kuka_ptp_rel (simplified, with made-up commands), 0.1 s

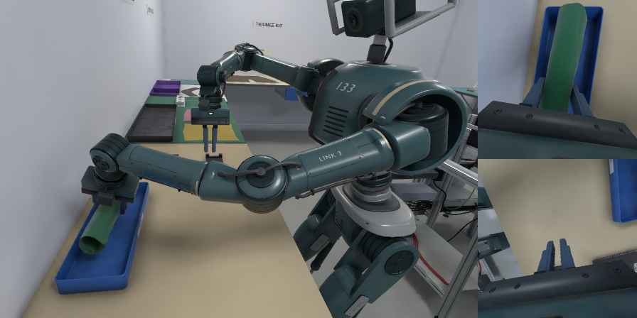R joints 105 41 -104 110 -76 74 -24, 422 -114 161, -1 17 -98, 100 0 -1, 12. L joints 70 9 -55 41 -109 72 108, 671 61 74, 22 -42 -88, -97 2 -26, 49. Torso joints 414. Base. Camera 452 694 493, -13 -90 -41, -99 12 6

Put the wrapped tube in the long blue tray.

L: PTP_REL {A1 -0.45, A2 -0.39, A3 -0.11, A4 -1.00, A5 -0.01, A6 -0.84, A7 -0.74}
L: GRIP(44.6)
